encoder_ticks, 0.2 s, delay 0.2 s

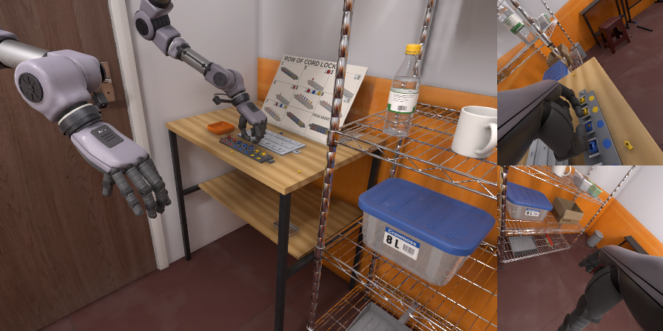R joints -58 0 137 0 -42 0, 167 -270 969, 0 0 -100, 100 0 0, 96, tips 15 -12 123, 26 105 124, 5 106 125, -16 106 122, -40 102 103. L joints -47 19 111 32 -28 -27, 177 316 838, 0 0 -100, -93 36 0, 4, tips 15 -33 108, 22 -60 110, 5 -43 74, -11 -40 66, -27 -38 59. Torso joints 638. Base. Camera 524 -649 1273, -31 83 -45, 94 34 -1
1390,2048,3608,2048,1567,2048,96,15,-12,123,26,105,124,5,106,125,-16,106,122,-40,102,103,1516,2259,3309,2407,1729,1745,4,15,-33,108,22,-60,110,5,-43,74,-11,-40,66,-27,-38,59,638,0,0,2048

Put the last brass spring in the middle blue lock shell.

1390,2047,3608,2048,1567,2047,96,15,-12,123,26,105,124,5,106,125,-16,106,122,-40,102,103,1499,2285,3345,2381,1694,1859,4,15,-33,108,22,-59,110,5,-44,74,-11,-40,66,-27,-37,59,638,0,0,2048
